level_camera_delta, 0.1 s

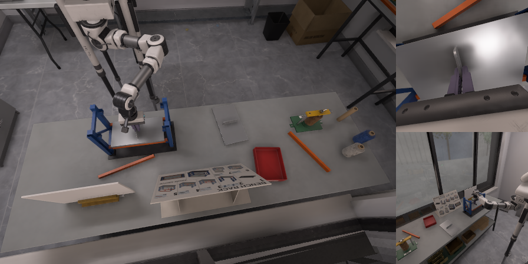R -270 849 422, 1 100 -7, -99 0 -16, 4. Base. Camera 981, 5 90 44, 100 -5 0

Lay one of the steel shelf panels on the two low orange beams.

R500500499502501500496 B500500500
